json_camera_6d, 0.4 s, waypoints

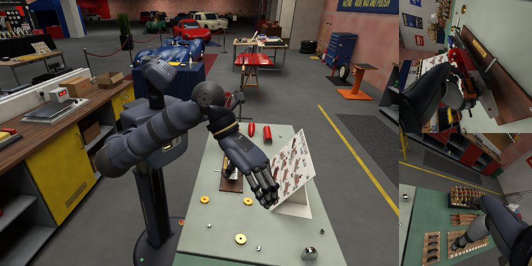R 113 122 517, 3 87 49, 76 30 -57, 96, tips 15 -12 123, 21 106 124, 4 106 125, -13 107 122, -28 104 102. L 236 40 1512, 59 75 31, 18 -50 85, 34, tips 16 -11 125, 15 -77 126, 6 -45 63, -10 -43 56, -22 -42 50. Base. Camera 892, -3 -87 -49
{"right": {"position": [0.113, 0.122, 0.517], "rotation": [0.649, -0.390, 0.654, 0.761, 0.303, -0.575], "gripper": 0.096, "thumb": [0.015, -0.012, 0.123], "index": [0.021, 0.106, 0.124], "middle": [0.004, 0.106, 0.125], "ring": [-0.013, 0.107, 0.122], "little": [-0.028, 0.104, 0.102]}, "left": {"position": [0.236, 0.040, 1.512], "rotation": [-0.790, 0.443, 0.424, 0.179, -0.495, 0.850], "gripper": 0.034, "thumb": [0.016, -0.011, 0.125], "index": [0.015, -0.077, 0.126], "middle": [0.006, -0.045, 0.063], "ring": [-0.010, -0.043, 0.056], "little": [-0.022, -0.042, 0.050]}, "base": [0.000, 0.000, 0.000]}

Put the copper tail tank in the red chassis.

{"right": {"position": [0.113, 0.122, 0.517], "rotation": [0.649, -0.390, 0.653, 0.760, 0.303, -0.575], "gripper": 0.096, "thumb": [0.015, -0.012, 0.123], "index": [0.021, 0.106, 0.124], "middle": [0.004, 0.106, 0.125], "ring": [-0.013, 0.107, 0.122], "little": [-0.028, 0.104, 0.102]}, "left": {"position": [0.237, 0.052, 1.517], "rotation": [-0.788, 0.439, 0.432, 0.185, -0.501, 0.846], "gripper": 0.020, "thumb": [0.016, -0.026, 0.123], "index": [0.016, -0.062, 0.123], "middle": [0.006, -0.045, 0.063], "ring": [-0.010, -0.044, 0.055], "little": [-0.021, -0.041, 0.051]}, "base": [0.000, 0.000, -0.001]}
